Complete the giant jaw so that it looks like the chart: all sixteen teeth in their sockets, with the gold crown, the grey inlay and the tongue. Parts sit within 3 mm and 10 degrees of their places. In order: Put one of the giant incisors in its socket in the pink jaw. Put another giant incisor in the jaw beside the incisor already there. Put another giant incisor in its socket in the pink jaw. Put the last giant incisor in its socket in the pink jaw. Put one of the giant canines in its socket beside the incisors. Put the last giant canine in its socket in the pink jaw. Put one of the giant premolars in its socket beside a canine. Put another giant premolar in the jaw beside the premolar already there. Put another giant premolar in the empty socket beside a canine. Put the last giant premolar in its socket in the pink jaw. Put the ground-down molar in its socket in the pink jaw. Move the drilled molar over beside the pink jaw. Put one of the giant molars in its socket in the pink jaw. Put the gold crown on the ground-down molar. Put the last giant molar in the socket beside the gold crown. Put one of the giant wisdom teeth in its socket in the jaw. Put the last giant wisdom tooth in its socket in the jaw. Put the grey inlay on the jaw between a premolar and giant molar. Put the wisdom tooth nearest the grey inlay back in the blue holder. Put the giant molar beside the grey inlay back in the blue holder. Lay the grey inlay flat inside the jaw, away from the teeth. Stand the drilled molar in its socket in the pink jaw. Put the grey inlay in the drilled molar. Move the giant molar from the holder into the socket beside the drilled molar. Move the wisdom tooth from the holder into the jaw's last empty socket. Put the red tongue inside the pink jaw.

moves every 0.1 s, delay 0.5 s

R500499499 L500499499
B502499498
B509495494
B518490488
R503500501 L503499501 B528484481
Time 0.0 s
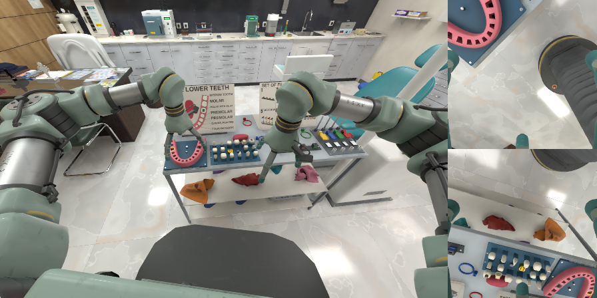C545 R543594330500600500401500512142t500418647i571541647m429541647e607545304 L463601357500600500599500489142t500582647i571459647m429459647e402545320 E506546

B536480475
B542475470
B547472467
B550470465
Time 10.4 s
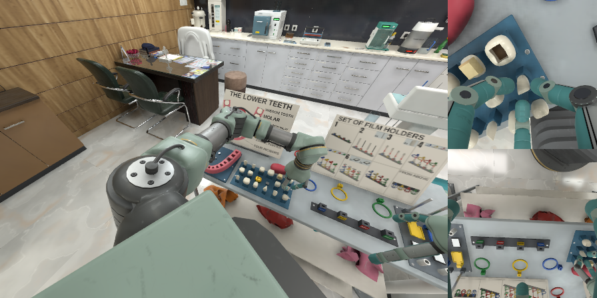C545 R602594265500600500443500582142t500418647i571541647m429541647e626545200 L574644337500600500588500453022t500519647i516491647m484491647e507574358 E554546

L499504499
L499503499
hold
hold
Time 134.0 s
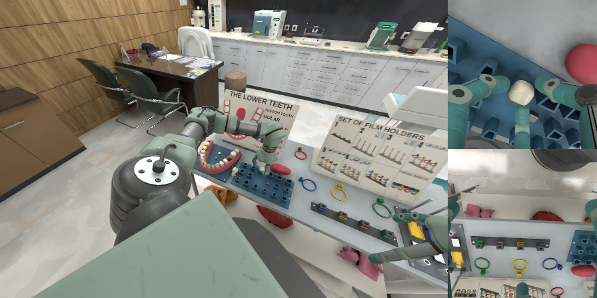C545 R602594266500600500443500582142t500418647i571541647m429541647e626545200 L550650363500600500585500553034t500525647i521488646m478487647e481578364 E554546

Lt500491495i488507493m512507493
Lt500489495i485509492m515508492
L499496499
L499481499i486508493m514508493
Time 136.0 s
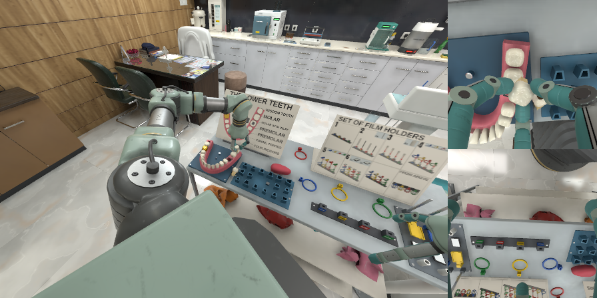C545 R603594265500600500443500582142t500418647i571541647m429541647e626545200 L516634388500600499600500491022t500519646i517490646m483491646e450560365 E554546

L455508530501525500500
L467515521501518500500
L478519514501512500500
L489515506
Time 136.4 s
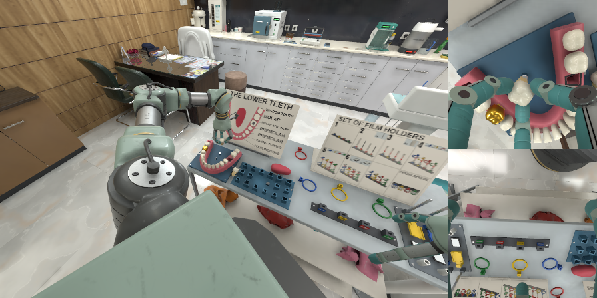C545 R603594265500600500443500582142t500418647i571541647m429541647e627545200 L497634401500600500590499455022t500519646i517490646m483491646e440557362 E554546

hold
L498502499
hold
L499498498500500500500
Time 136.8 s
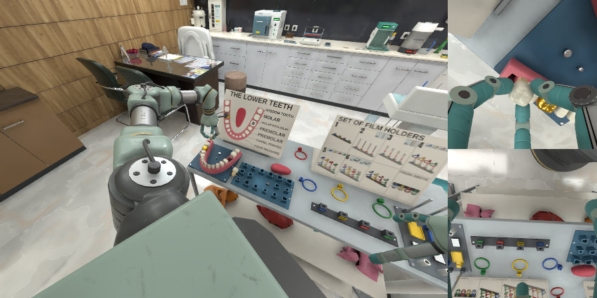C545 R603594265500600500443500582142t500418647i571541647m429541647e627545200 L482636412500600500573500432022t500519646i517490646m483491646e437556361 E554546

hold
hold
L501500499499502499500
L501502499498504499500
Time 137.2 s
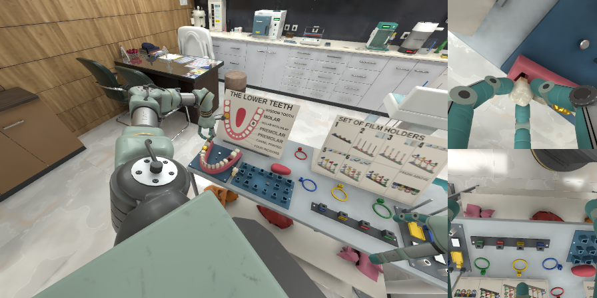C545 R603594265500600500443500582142t500418647i571541647m429541647e627545200 L480640414500600500569500428022t500519646i517490646m483491646e438558361 E554546

L501506499498504499500
L500509498
L500512498
L500513498
L500511498
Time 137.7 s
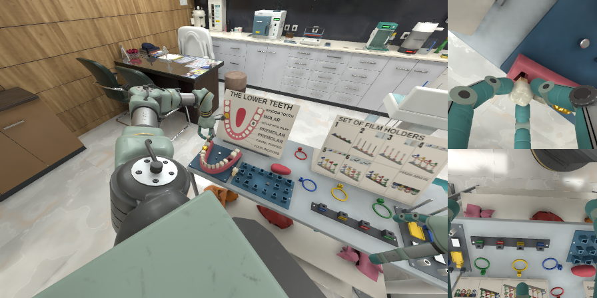C545 R603594265500600500443500582142t500418647i571541647m429541647e627545200 L479640414500600500569500428022t500519646i517490646m483491646e438558361 E554546

L500509498
hold
hold
hold
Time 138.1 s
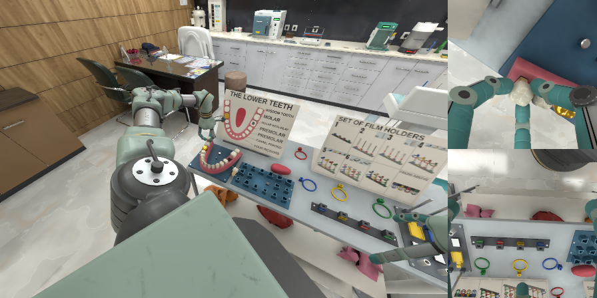C545 R603594265500600500443500582142t500418647i571541647m429541647e627545200 L480643414501600498566498425022t500519646i517490646m483491646e439559361 E554546

hold
Lt500495498i493504497m507504497
L500497499t500501500i499500500m501500500
Lt500502500i501499500m499499500
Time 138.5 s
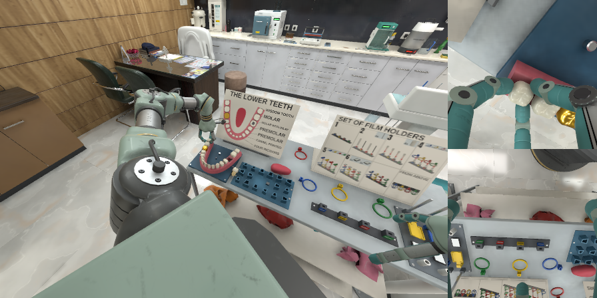C545 R603594265500600500443500582142t500418647i571541647m429541647e627545200 L480647414501600498566498425022t500519646i517490646m483491646e441561362 E554546

L500493498t500503500i502499500m498499500
L502478497500501500500t500503500i503499500m497499500
L507462492500503500500
L523457479500509500500i501499500
L540464462500515500500m499499500
L555477449500520500500t500501500
L563488443501522500500i501500500
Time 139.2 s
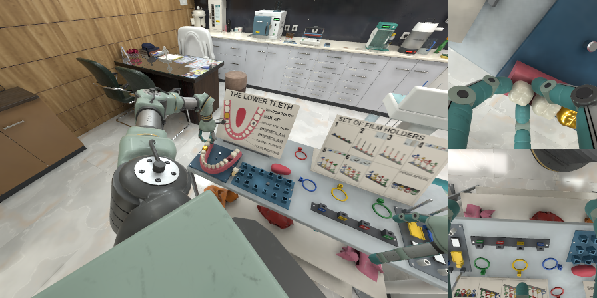C545 R603594265500600500443500582142t500418647i571541647m429541647e627545200 L480647414501600498566498425027t500521646i519489647m481490647e441561362 E554546

L566495441501523500500e524504509
L566498440501524500500e531504511
L566498440500524500500e538506512
L566498439500524499500
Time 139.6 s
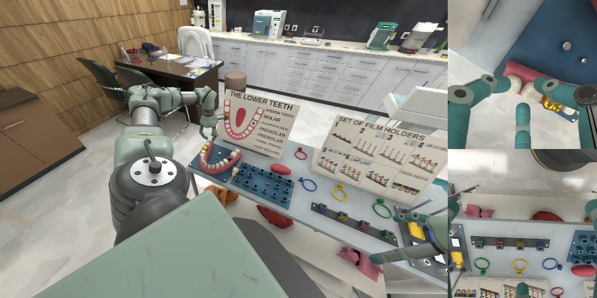C545 R603594265500600500443500582142t500418647i571541647m429541647e627545200 L485636409501600498561498421031t500523646i520488647m479489647e438557361 E554546

L566498439500524500500
L566498439500524500500
L566498439500524500500
L566499440500524500500
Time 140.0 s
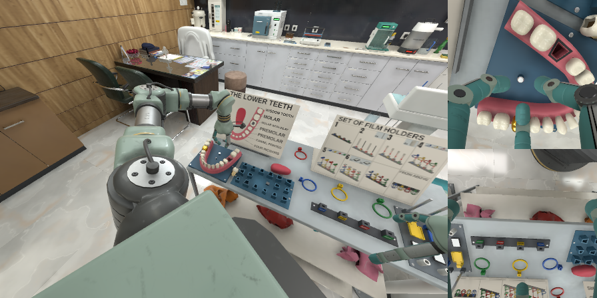C545 R603594265500600500443500582142t500418647i571541647m429541647e627545200 L505634392500600499540499408032t500524646i521488647m479488647e442557363 E554546

L565502441500523500500
L562507444501522500500
L548521454501517500500
L533534468501512499500
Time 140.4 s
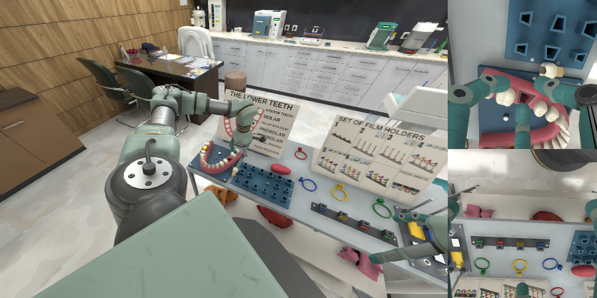C545 R603594265500600500443500582142t500418647i571541647m429541647e627545200 L525634374500600499515499401032t500524646i521488647m479488647e456560366 E554546

L517541482500507499500
L507538492
L501526497
hold
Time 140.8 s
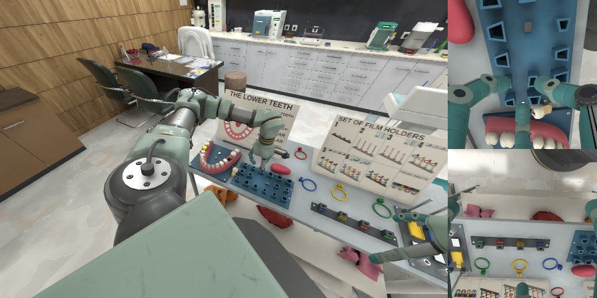C545 R603594266500600500443500582142t500418647i571541647m429541647e626545200 L545634356500600499490499400032t500524646i521488647m479488647e477563367 E554546

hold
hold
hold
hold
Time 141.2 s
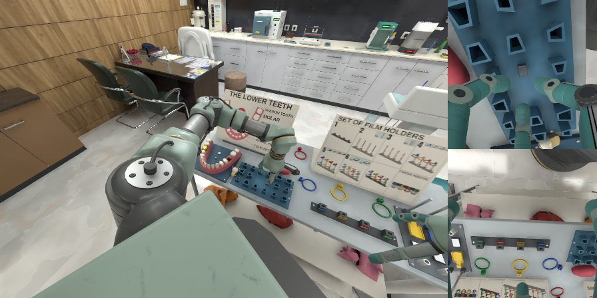C545 R602594266500600500443500582142t500418647i571541647m429541647e626545200 L553645348500600500480500402033t500524647i521488647m479488647e487570365 E554546

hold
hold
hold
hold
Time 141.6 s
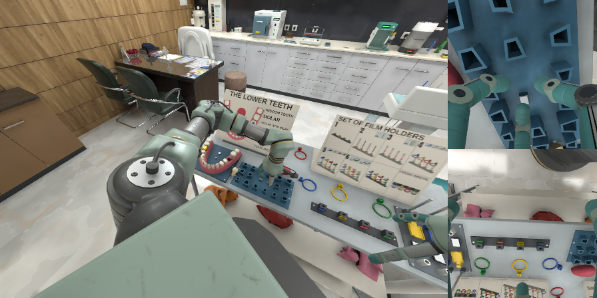C545 R602594265500600500443500582142t500418647i571541647m429541647e626545200 L554649348500600500479500402033t500524647i521488647m479488647e487572365 E554546

L499487499
L499476499
L499465499
L500462499
L499466499
L500471499
L500481499
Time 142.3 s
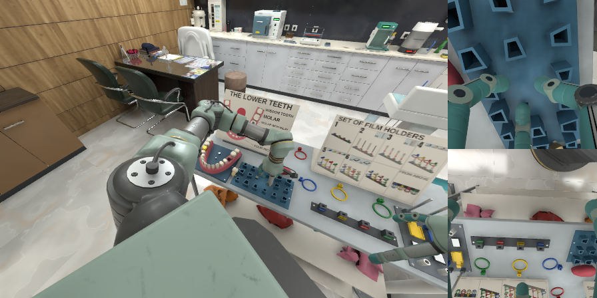C545 R602594265500600500443500582142t500418647i571541647m429541647e626545200 L554649348500600500479500402033t500524647i521488647m479488647e487572365 E554546

hold
hold
L499498499
hold
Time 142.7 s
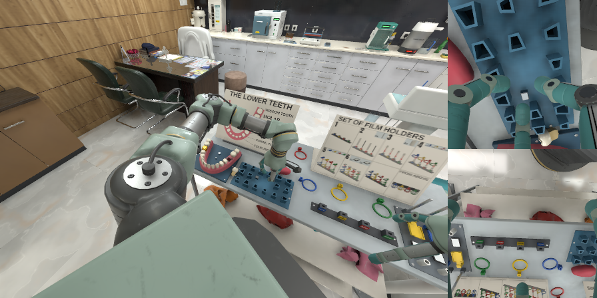C545 R602594265500600500443500582142t500418647i571541647m429541647e626545200 L554638348500600500479500402033t500524647i521488647m479488647e486566366 E554546

hold
L497502500500488500500t500498500i497501499m503501499
L494506502500476500500t500495498i493504497m508504497
L490511504500460500500t500499499i498501499m503501499
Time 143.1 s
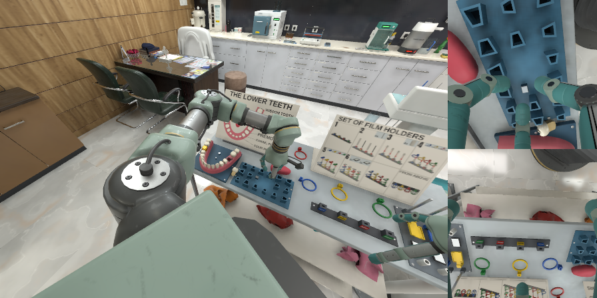C545 R602594266500600500443500582142t500418647i571541647m429541647e626545200 L554634348500600500479500402033t500524647i521488647m479488647e486563367 E554546

L488515506500450500500t500495499i494504498m506503498
L486517506500444500500t500500501i500500501m500500501
L485518507500441500500t500496499i495503498m505503498
L485518507500440500500t500502501i503498502m497498502
L485519507500440500500
L486520507500442500500
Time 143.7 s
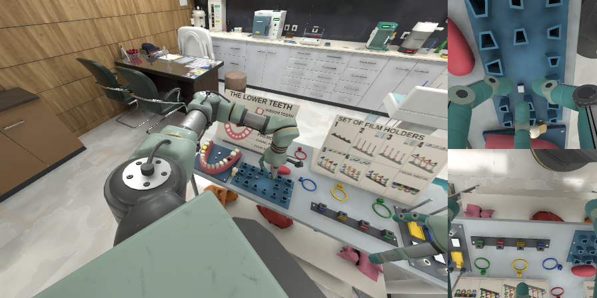C545 R602594266500600500443500582142t500418647i571541647m429541647e626545200 L552636349500600500498500400023t500521645i517490645m484491645e485565366 E554546

L487521506500445500500e488524493
L489521505501452500500e490523493
L490521504501459500500m499500500
L492521503501469500500
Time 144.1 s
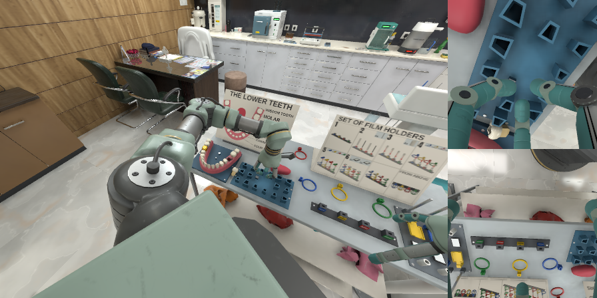C545 R602594265500600500443500582142t500418647i571541647m429541647e626545200 L548641351500600500556500417018t500519645i514492645m486492645e480571366 E554546

L495520501500478500500
L497514500
L498507499500494500500
L499502499
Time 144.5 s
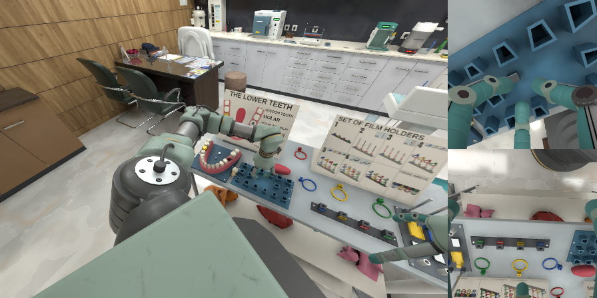C545 R603594266500600500443500582142t500418647i571541647m429541647e626545200 L544648354500600500593500463026t500521646i518490647m482489647e475578364 E554546

hold
hold
Lt500496500i496502500m504502500
Lt500495500i496503500m505503500
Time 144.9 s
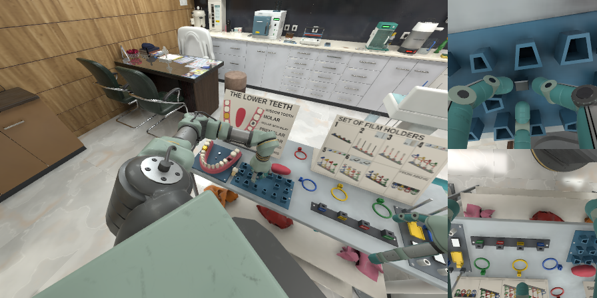C545 R603594266500600500443500582142t500418647i571541647m429541647e626545200 L542655355500600500600500491026t500521646i518490647m482490647e473583362 E554546

L500498499i495503500
Lt500495500i495503500m505503500
Lt500501500i500500499m505503500
Lt500501500m505503500
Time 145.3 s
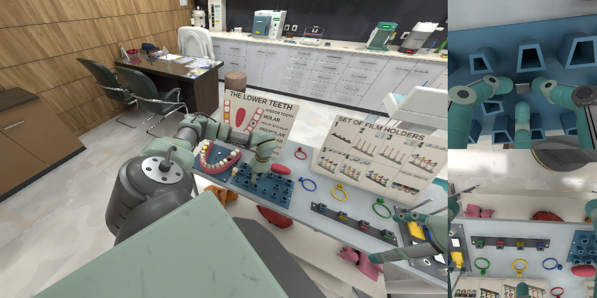C545 R603594266500600500443500582142t500418647i571541647m429541647e626545200 L542656355500600500600500493026t500521646i518490647m482490647e473583362 E554546

Lm505503499
Li500501500m505503500
Lm505503500
Lm504502500
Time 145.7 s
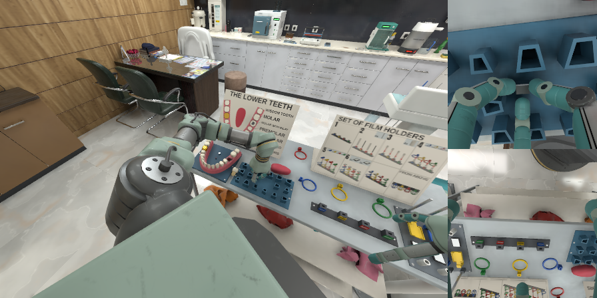C545 R603594266500600500443500582142t500418647i571541647m429541647e626545200 L542656355500600500600500493016t500517647i514491648m487493647e473583362 E554546

Lt500496498i496502498m503502497
Lt500495498i495503498m503502497
L500496499t500495498
L500480499t500495498i496503498m503502498
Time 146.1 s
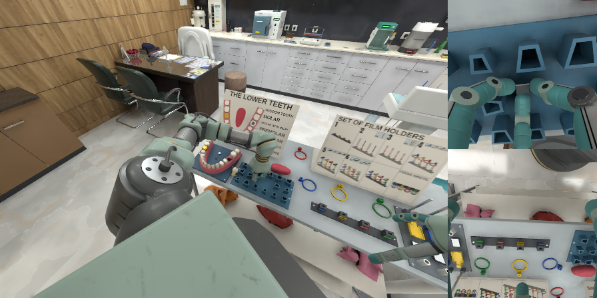C545 R603594266500600500443500582142t500418647i571541647m429541647e626545200 L542656355500600500600500493014t500518647i515491647m493496647e473583362 E554546

L498463500500498500500t500495498i495504497m504502498
L489452507500487500500
L478453515500473500500
L466466523500459500500m503502498
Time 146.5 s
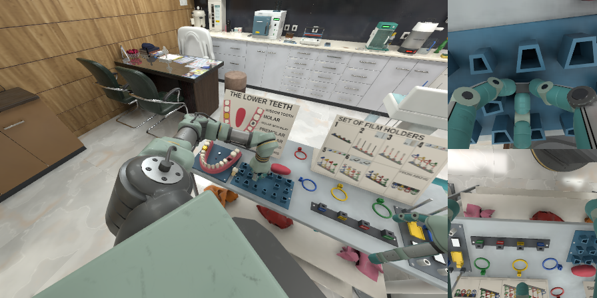C545 R603594266500600500443500582142t500418647i571541647m429541647e626545200 L542656355500600500600500493010t500517646i514491646m495497646e473583362 E554546

L459479527500451500500
L455490530500447501500
L455495531500446501500t500495498
L455498531500446501500t500494498i494505497m504503498
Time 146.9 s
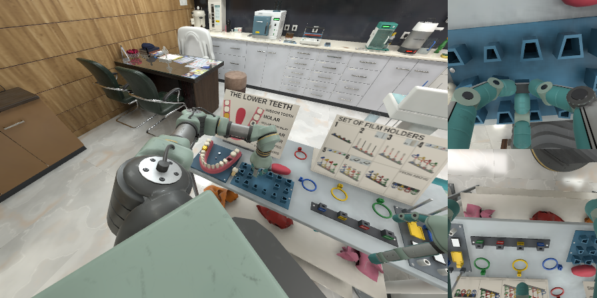C545 R602594266500600500443500582142t500418647i571541647m429541647e626545200 L541646356500600500600500498009t500516646i514491646m495497646e472579364 E554546

L457499530500447500500t500493497m505503497
L460499527500452500500i493506496m505504497
L465498524501458500500
L472498519501466500500
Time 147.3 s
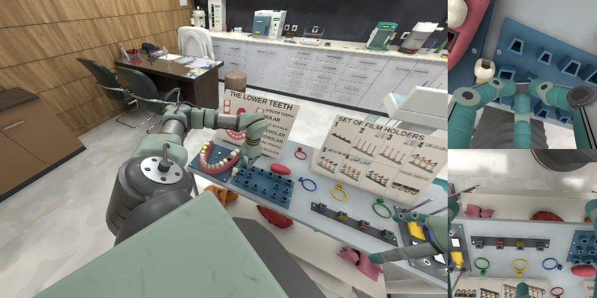C545 R603594266500600500443500582142t500418647i571541647m429541647e626545200 L529639364500600500588500547009t500516646i514492646m495497646e461574364 E554546

L479499514501474500500
L487500508500483500500
L493500503
hold
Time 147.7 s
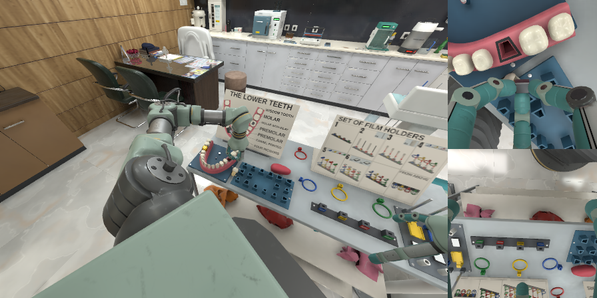C545 R603594266500600500443500582142t500418647i571541647m429541647e626545200 L516639374500600500550500586009t500516646i514492646m496497646e448571362 E554546

hold
hold
hold
L500500498501501500500
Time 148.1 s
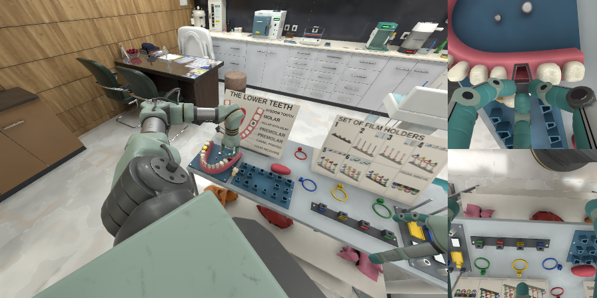C545 R603594266500600500443500582142t500418647i571541647m429541647e627545200 L510640379500600500524500597009t500516646i514492646m496497646e443569361 E554546

L500501498
L501504498
L500505498500501500500m504503497
L500506498
L500506498
L500506498
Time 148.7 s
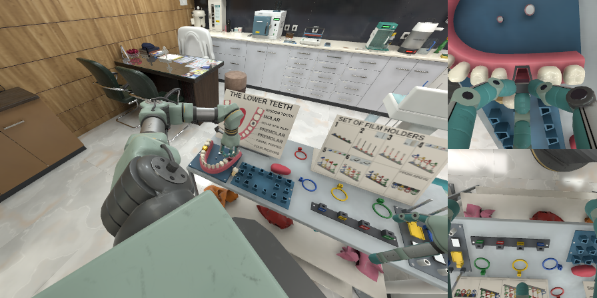C545 R603594265500600500443500582142t500418647i571541647m429541647e627545200 L510640379500600500523500597009t500516646i514492646m496497646e442569361 E554546

L500505498
hold
hold
hold
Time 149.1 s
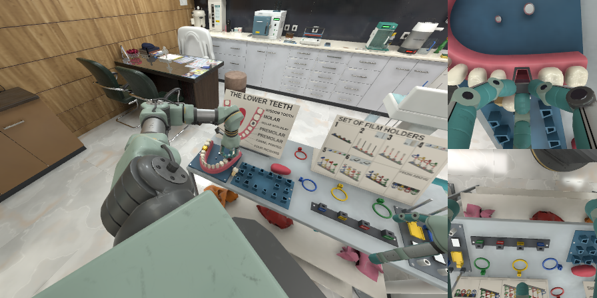C545 R603594266500600500443500582142t500418647i571541647m429541647e626545200 L510642379500600500524500597009t500516646i513492646m496497645e442569361 E554546

Lm503502498
Lt500497499i497503498m502501499
Lt500501500i501500500m499500500
Lt500502500i502499500m499499500
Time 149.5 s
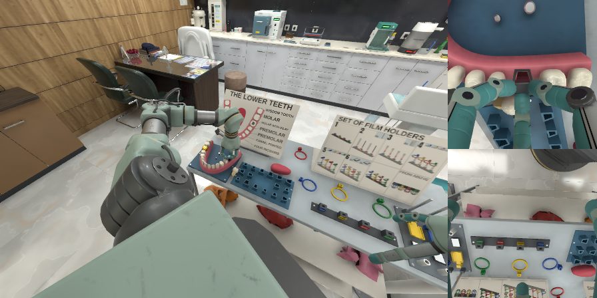C545 R603594266500600500443500582142t500418647i571541647m429541647e627545200 L510644379500600500524500597009t500516646i513492646m496497645e443570361 E554546

Lt500503500i502499500m497499500
Lt500503500i503498500m497498500
Lt500503500
Lt500503500i503498500
hold
Lt500503501i503498501
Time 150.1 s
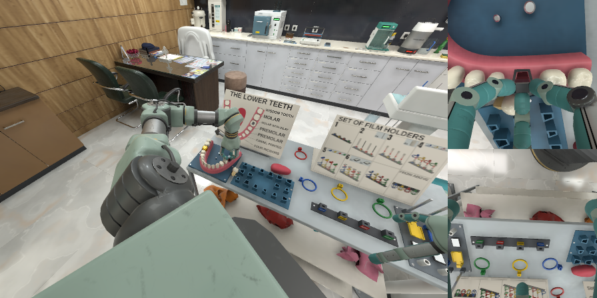C545 R603594266500600500443500582142t500418647i571541647m429541647e626545200 L510644379500600500524500597011t500517646i515491646m495497646e443571361 E554546

L499499499t500504501i503497501
hold
Li504497502
Lt500504502i504496502
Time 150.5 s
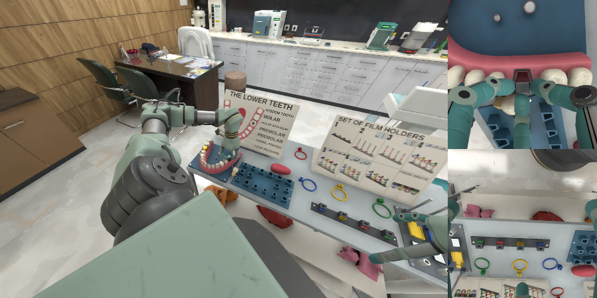C545 R603594266500600500443500582142t500418647i571541647m429541647e626545200 L510644379500600500524500597015t500519646i516491645m492495646e443571361 E554546

hold
Lt500506502i505495502m499500500
L499497499t500512502i511492502m488493500
L499494499t500514502i513491503m487493501
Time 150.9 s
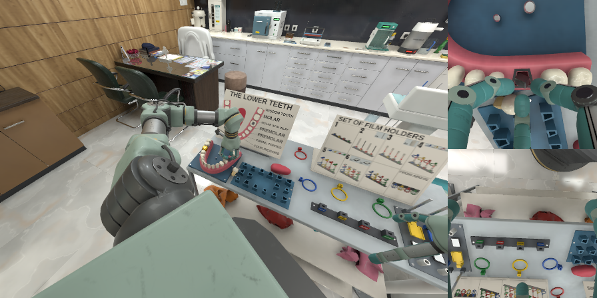C545 R603594266500600500443500582142t500418647i571541647m429541647e626545200 L510644379500600500524500597016t500519645i516491645m492495646e443570361 E554546

L499490499t500515502i514490503
L500486499t500513503i513491503
L503483503500503500500t500511502i510492502
L507479509500509500500t500502501m499499500
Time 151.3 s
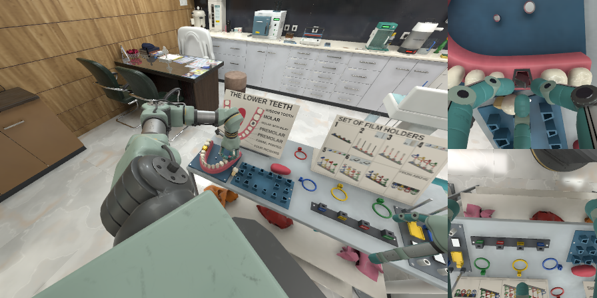C545 R603594266500600500443500582142t500418647i571541647m429541647e626545200 L510644379500600500524500597016t500519645i516490645m491495646e443570361 E554546

L513481518500517500500t500492499i497502500
L519486526500525500500t500490499i491506499
L522494529500528500500i491507499
L522502529500528500500
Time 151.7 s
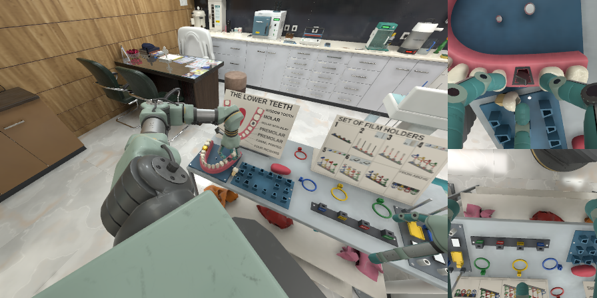C545 R603594266500600500443500582142t500418647i571541647m429541647e627545200 L510641379500600500524500597044t500533647i528483647m479488647e443569361 E554546

L517508523500523500500
L512514516501516500500
L506512509501510500500i499500500
L503509503
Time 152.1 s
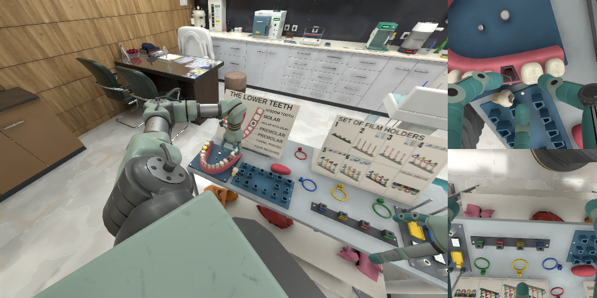C545 R603594266500600500443500582142t500418647i571541647m429541647e627545200 L514636385500600500541500591039t500527647i526484647m479487647e446569362 E554546

hold
L500500499
hold
hold
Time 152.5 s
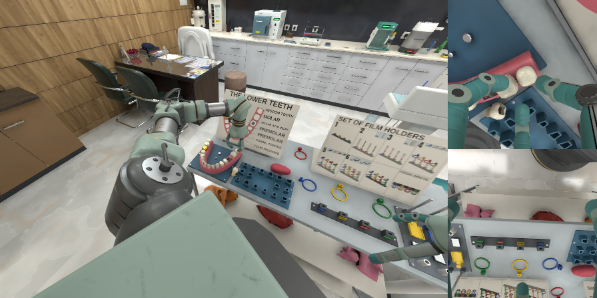C545 R603594265500600500443500582142t500418647i571541647m429541647e626545200 L519639392500600499561501579035t500525647i523487647m479487647e454571364 E554546

L500510498
L500519498
L500521498
hold
hold
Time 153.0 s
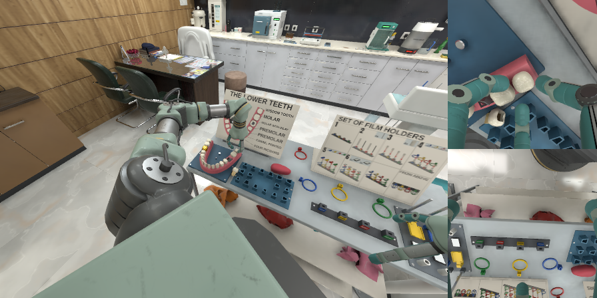C545 R603594265500600500443500582142t500418647i571541647m429541647e626545200 L520641393500600500564500577035t500525647i522487647m479487647e456572364 E554546

hold
L500498498
hold
hold
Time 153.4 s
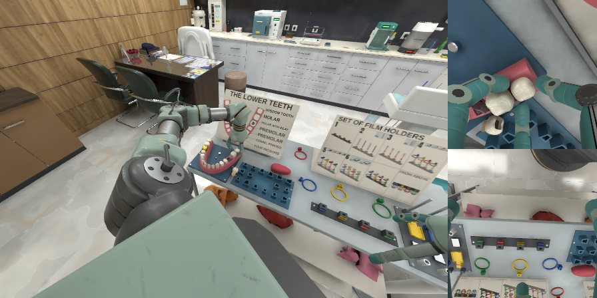C545 R603594265500600500443500582142t500418647i571541647m429541647e626545200 L520646393500600500564500577035t500525647i522487647m479487647e456574363 E554546

hold
hold
L500498498
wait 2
Lt500495500i495503500m504503500
L500498499
Lt500495500i495503500m504503500
Lt500495500i495503500m504502500
Lt500499500i499501500m505502500
Lt500496498i494504497m505503498
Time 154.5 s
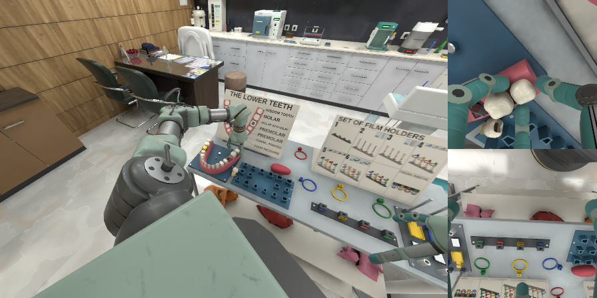C545 R603594265500600500443500582142t500418647i571541647m429541647e626545200 L520647393500600500564500577035t500525647i522487647m479487647e456575363 E554546

Lt500492496i489507494m510506495
Li488507494
L501489497500501500500m509505495
L503473496500503500500
